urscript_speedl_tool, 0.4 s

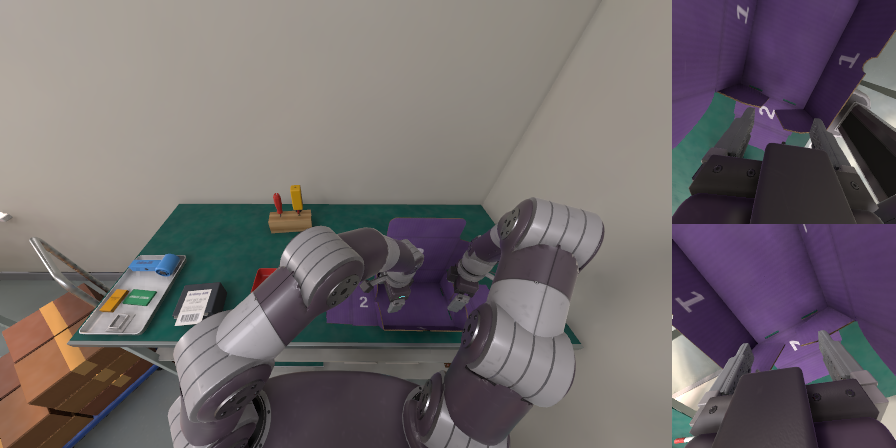R 381 669 364, 1 100 1, 34 -2 94, 94. L 159 629 339, 1 99 12, 16 12 -98, 80. Base. Head 1 44. Camera 761, 0 70 72, 100 0 0

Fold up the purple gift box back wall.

speedl(in_tool([0.000, -0.001, -0.001, 0.00, 0.00, 0.00]), a=5) # right
rq_move(0) # right
speedl(in_tool([-0.042, 0.022, 0.031, 0.00, 0.00, 0.53]), a=5) # left
rq_move(38) # left
set_base([0.000, 0.000, 0.000])
set_head([0.00, 0.00])
